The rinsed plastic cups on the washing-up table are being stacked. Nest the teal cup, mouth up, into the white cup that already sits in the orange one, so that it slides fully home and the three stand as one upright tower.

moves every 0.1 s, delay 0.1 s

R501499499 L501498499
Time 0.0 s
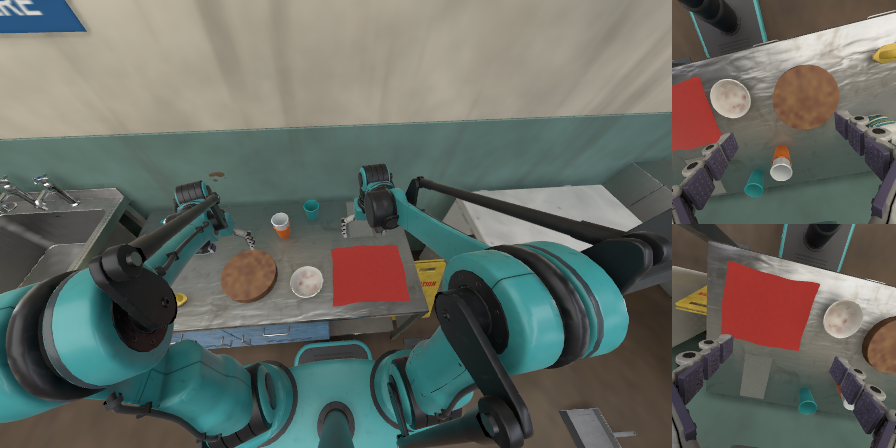C555 R524663354500600500400500492116e541553263 L414666342500600500400500493116e448553257

R501501499 L501501499
R501507499e500509502 L501507499e499509502
R500516499e500518502 L500517499e499518502
R500525499e499525503 L500525499e499525503
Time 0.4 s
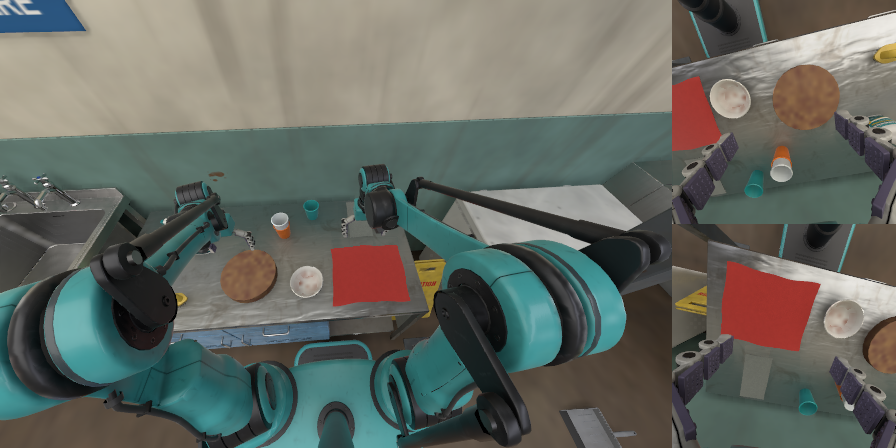C555 R524664355500600500400500492116e541552263 L414667342500600500400500493116e448552258

R500530499e499527505 L500530499e498527505
R501528499e499527504 L501527499e499527503
R501527499e500527502 L501526499e499527502
R501524498e500527501 L501524498e500527501
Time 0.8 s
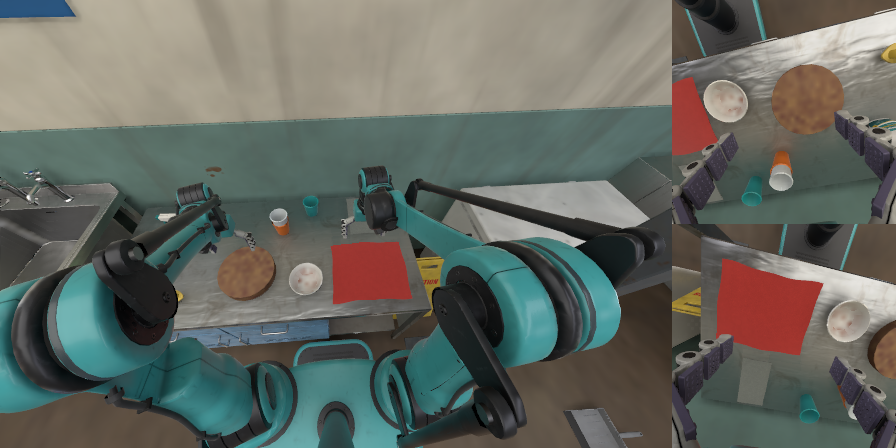C555 R524665354500600500400500492116e541552264 L414668342500600500400500493116e448552258

R501523498e500527500 L501523498e500527500
R500518499e500526497 L500518499e501526497
R500511499e500518498 L500511499e501518498
hold
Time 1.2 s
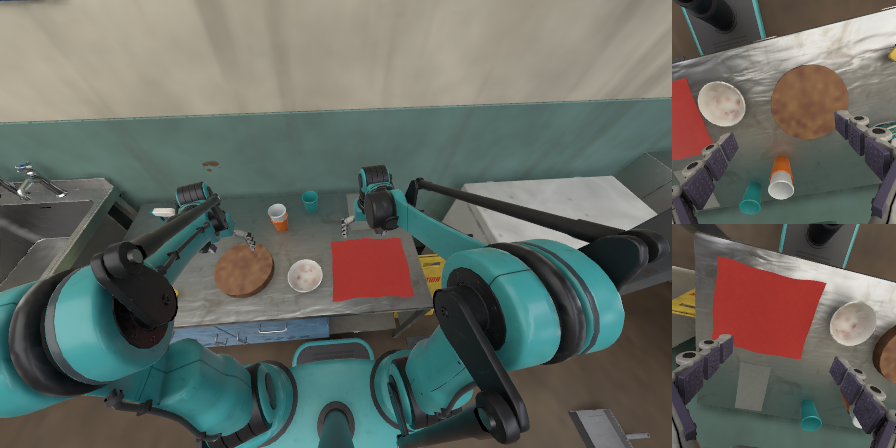C555 R524664354500600500400500492116e541552263 L414667342500600500400500493116e448552258

hold
hold
hold
L506502511502500500500
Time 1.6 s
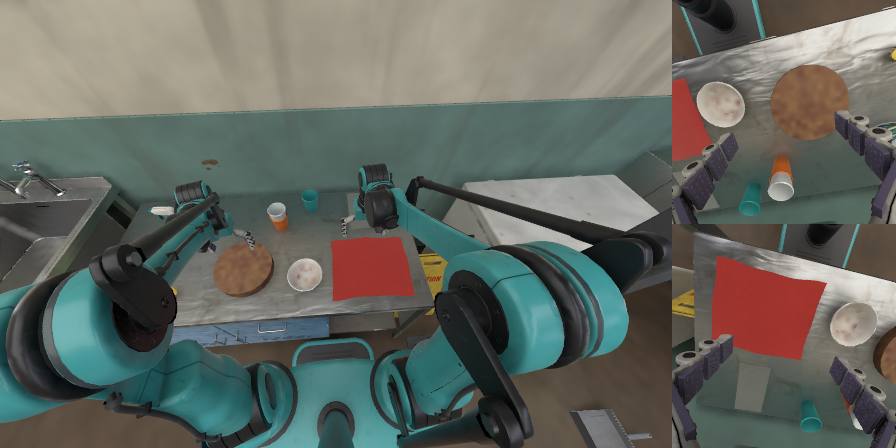C555 R524663354500600500400500492116e541553263 L414666342500600500400500493116e448553257

L511505523504501500500
L518508537507501500500
L522511546509501500500
L525513553510501500500
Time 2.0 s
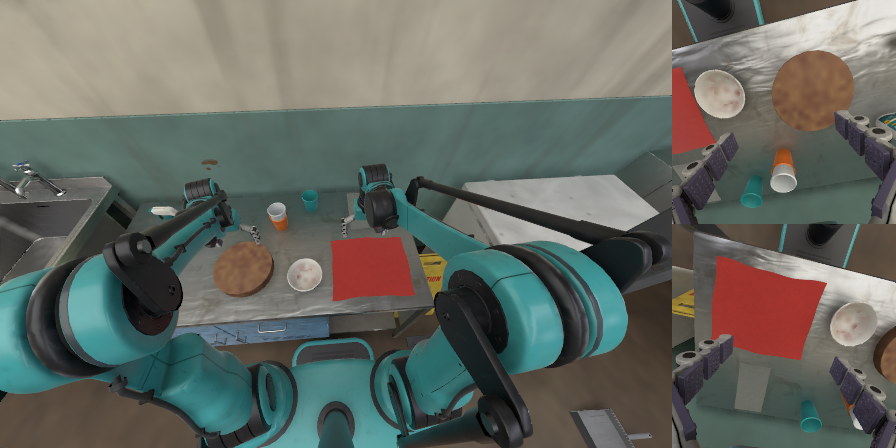C555 R524663354500600500400500492116e541553263 L418669350500600505400500493116e448554261

L527514557511501501500
L528514559511502501500
L528515559512502500500
L528516559512502500500
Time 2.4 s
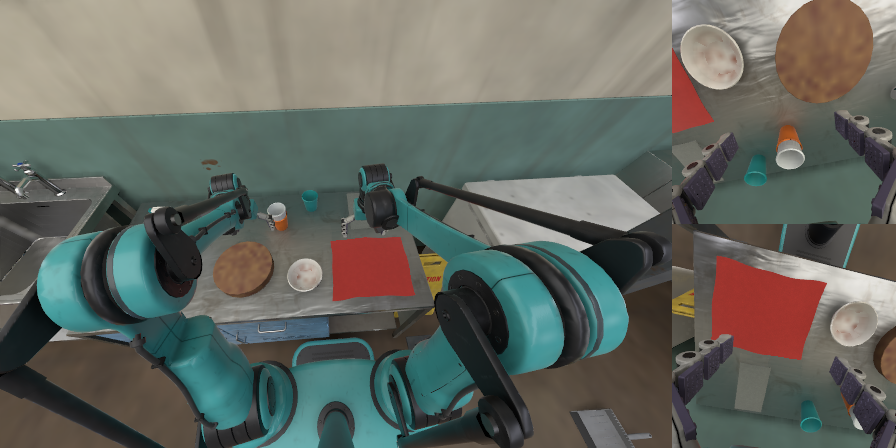C555 R524663354500600500400500492116e541553263 L427674369499599516400500495116e447557271

L528516559512501500500
L528516560512501500500
L528517560512502500500
L528518559512502500500
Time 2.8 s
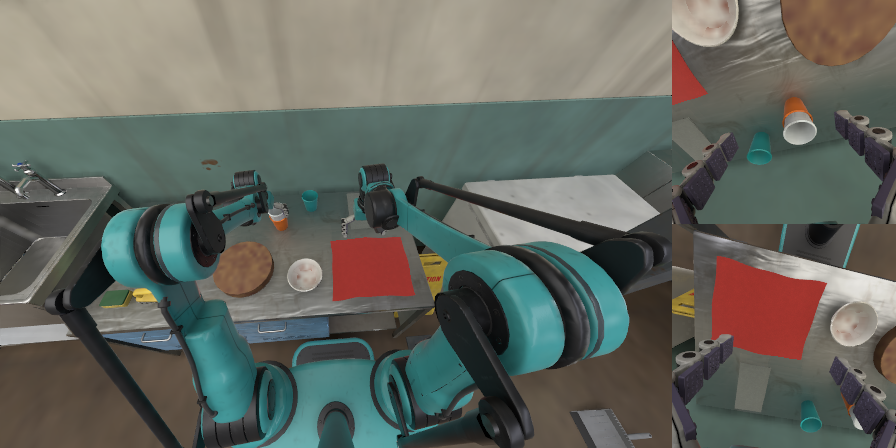C555 R524663354500600500400500492116e541553263 L436680389499596528400500496116e448563284

L528518559512502500500
L528519559512502500500
L527519558512501500500
L527520558512501500500
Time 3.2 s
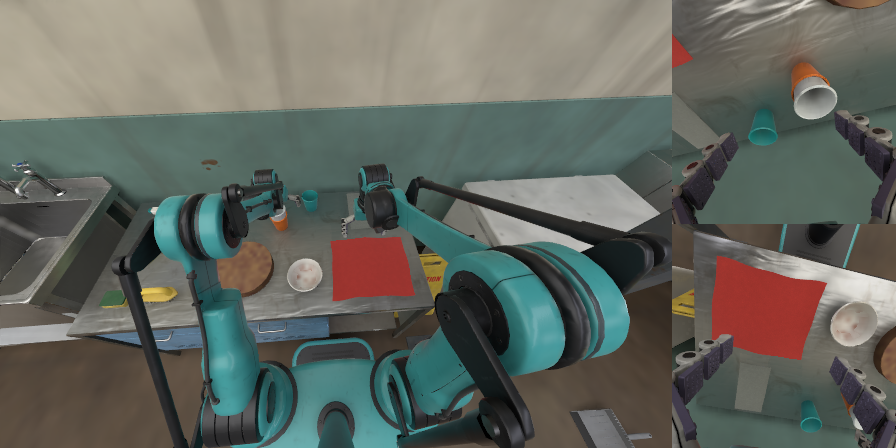C555 R524663354500600500400500492116e541553262 L445687409500592540400500499116e450571296

L527521558512501500500
L527523557511502500500
L526524557511502500500
L526526555509502500500
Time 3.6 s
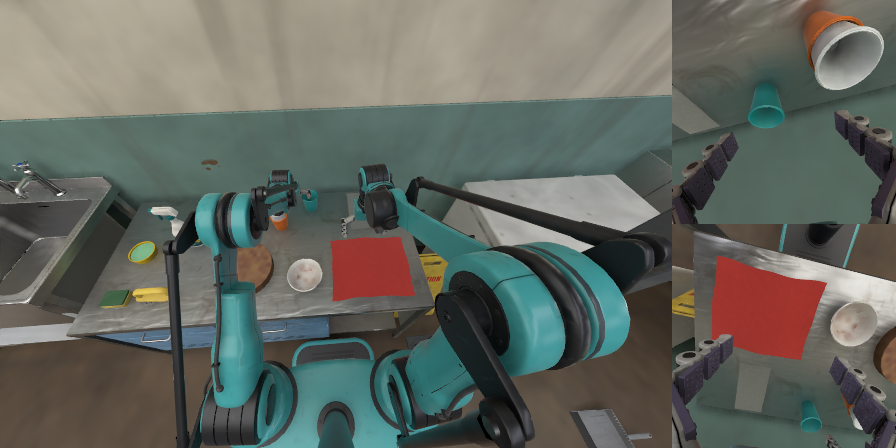C555 R524663354500600500400500492116e541553262 L454695429500586551400500500116e454583308

L525528553507501500500
L522528547
L519527540503500500500
L514523530
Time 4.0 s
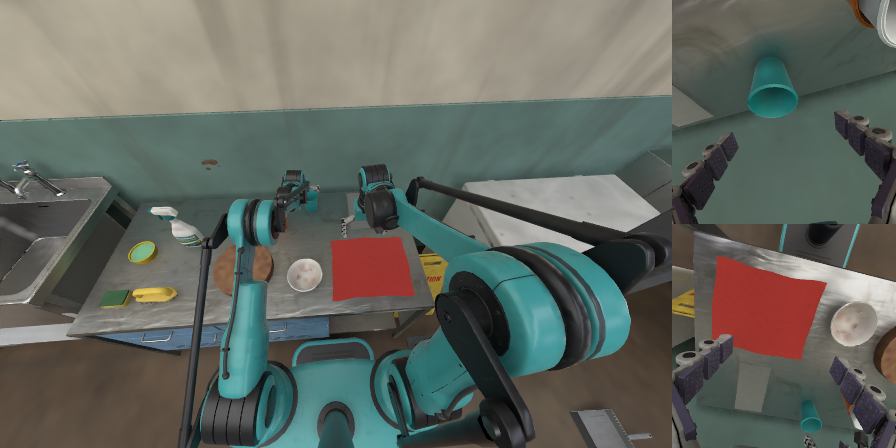C555 R524663354500600500400500492116e541553262 L462704446501583556400500501116e457599318

L510518521
L506510512
L502504505
R500498499
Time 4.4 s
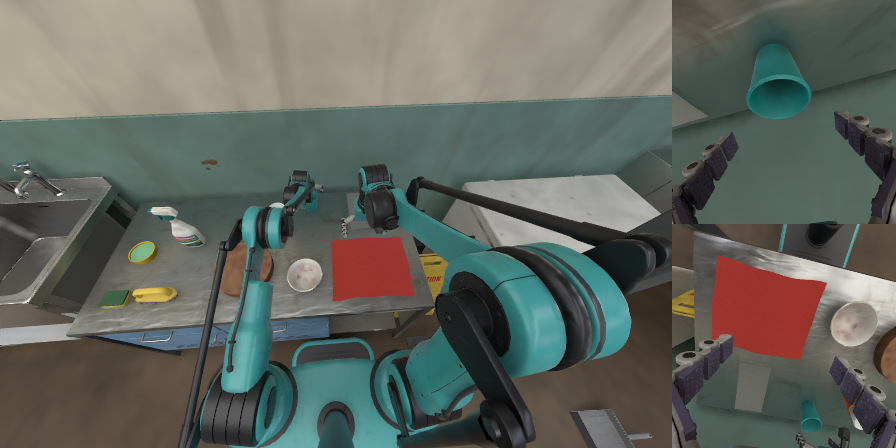C555 R524663354500600500400500492116e541553262 L465711453501582557400500501116e459611323

hold
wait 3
L500497499
hold
L500497499
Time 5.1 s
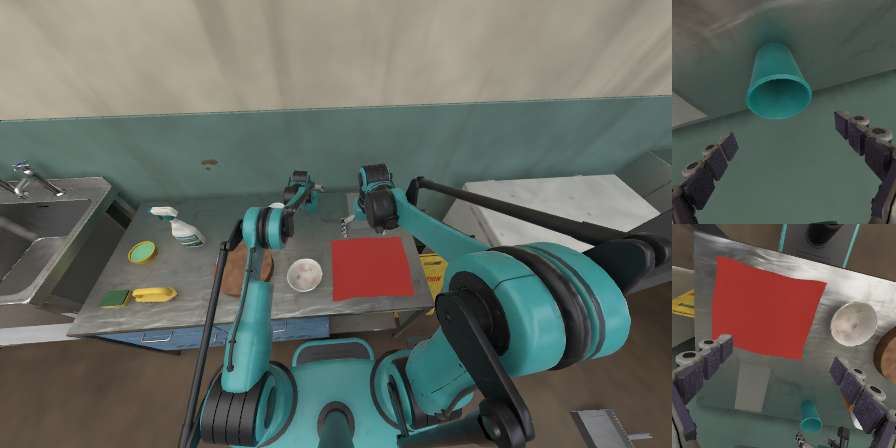C555 R524663354500600500400500492116e541553262 L465711454501582558400500501116e459612324

hold
hold
L499504500
L499512501
L499520502
